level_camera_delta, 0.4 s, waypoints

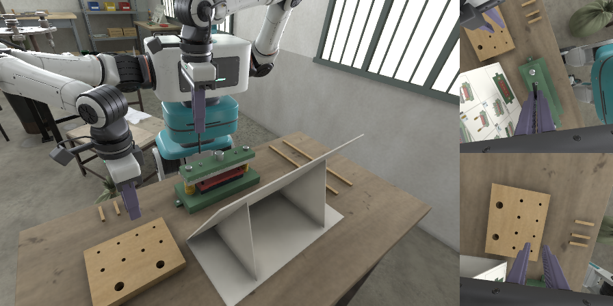R -211 431 371, -1 100 0, -59 0 81, 25. L -67 294 530, 0 100 -1, -36 0 93, 4. Base. Camera 539, 2 58 82, 100 -4 0

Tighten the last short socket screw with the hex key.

R500500500 L501534502500500500496 B500500500
